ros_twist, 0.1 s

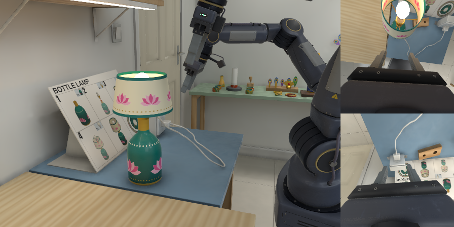R 580 -41 210, 38 10 -92, -26 97 0, 54. L 364 279 366, 30 8 -95, 33 -95 3, 66. Camera -24 948 440, 54 -79 -28, -83 -56 -1

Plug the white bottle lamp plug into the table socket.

right_twist: {linear: {x: -0.006, y: 0.000, z: 0.007}, angular: {x: 0.00, y: 0.00, z: 0.00}}
right_gripper: {position: 0.054}
left_twist: {linear: {x: 0.000, y: 0.000, z: 0.000}, angular: {x: 0.00, y: 0.00, z: 0.00}}
left_gripper: {position: 0.066}
